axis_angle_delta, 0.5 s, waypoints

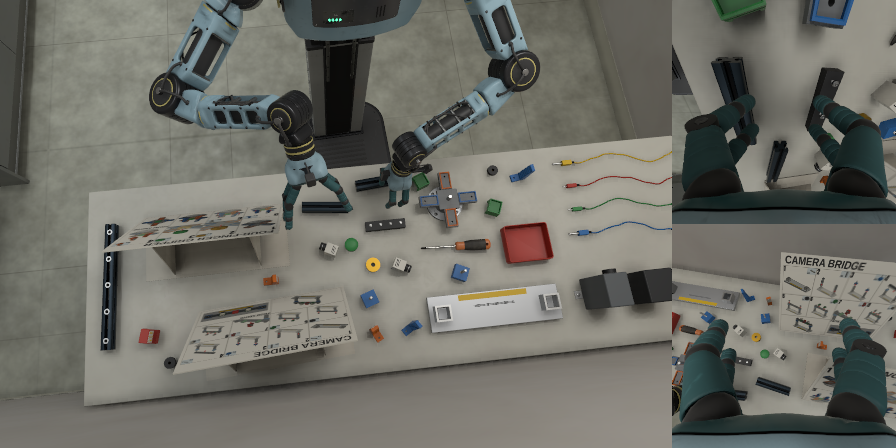R 540 -151 391, 70 11 -71, 15 -99 0, 112, tips 19 -66 131, 19 66 131, -19 66 131, -19 -66 131. L 430 73 73, 18 -11 -98, 98 5 17, 59, tips 19 38 131, 19 -38 131, -19 -38 131, -19 38 131. Base. Camera 795 -156 1315, -23 4 -97, 15 99 1

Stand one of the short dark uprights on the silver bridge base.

right position: 0.0 0.1 0.0; rotation: -0.67 -0.71 0.23 0.2; thumb: 0.0 0.0 0.0; index: 0.0 0.0 0.0; middle: 0.0 0.0 0.0; ring: 0.0 0.0 0.0
left position: -4.5 -0.1 1.9; rotation: -0.40 0.18 0.90 0.6; gripper: 6.0; thumb: 0.0 0.0 0.0; index: 0.0 -0.1 0.0; middle: 0.0 -0.1 0.0; ring: 0.0 0.0 0.0
